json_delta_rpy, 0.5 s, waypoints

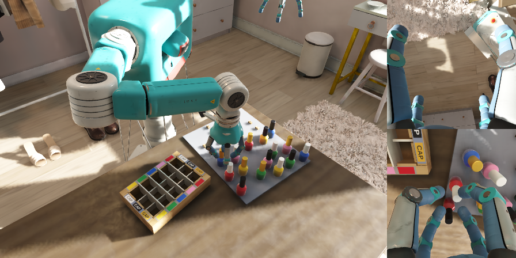R 425 -398 113, 1 0 -100, 94 33 2, 29, tips 0 -21 123, 21 0 123, 0 21 123, -21 0 124. L 476 194 302, 0 0 -100, 0 -100 0, 126, tips 0 73 123, 73 0 123, 0 -73 123, -73 0 123. Base. Camera 518 -907 692, -25 69 -68, 94 33 -1

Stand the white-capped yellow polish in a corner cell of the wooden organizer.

{"right": {"position": {"x": 153.9, "y": 66.3, "z": -10.6}, "rotation": {"roll": -0.3, "pitch": 0.7, "yaw": 0.0}, "grip": 0.22, "thumb": {"thumb_x": 0.0, "thumb_y": -0.3, "thumb_z": 0.0}, "index": {"index_x": 0.2, "index_y": 0.0, "index_z": -0.4}, "middle": {"middle_x": 0.0, "middle_y": 0.4, "middle_z": 0.2}, "ring": {"ring_x": -0.5, "ring_y": 0.0, "ring_z": -0.1}}, "left": {"position": {"x": 0.2, "y": -0.1, "z": -0.1}}}
